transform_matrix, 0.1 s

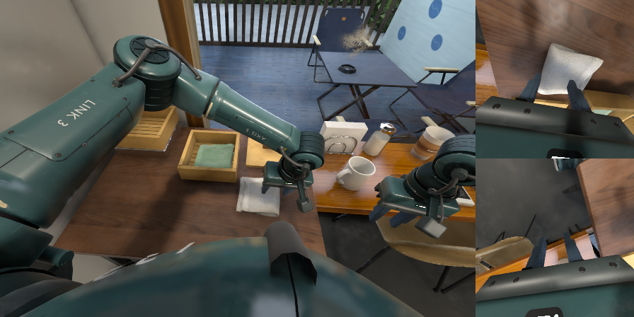R 359 -281 108, 0 0 -100, 10 100 0, 34. L 415 -30 64, 15 16 -97, -16 98 14, 52. Base. Head 11 49. Camera 106 16 535, 65 13 -75, 20 -98 0
right matrix: -0.995 0.098 0.001 0.359 0.098 0.995 0.005 -0.281 0.000 0.005 -1.000 0.108; gripper: 0.034
left matrix: -0.975 -0.160 0.153 0.415 -0.135 0.977 0.165 -0.030 -0.176 0.140 -0.974 0.064; gripper: 0.052
base: 0.000 0.000 0.000
head: 0.199 0.849

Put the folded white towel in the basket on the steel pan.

right matrix: -0.995 0.097 0.001 0.359 0.097 0.995 0.005 -0.281 0.000 0.005 -1.000 0.108
left matrix: -0.975 -0.160 0.154 0.415 -0.135 0.977 0.165 -0.030 -0.177 0.140 -0.974 0.064
base: -0.003 -0.002 0.010
head: 0.201 0.848
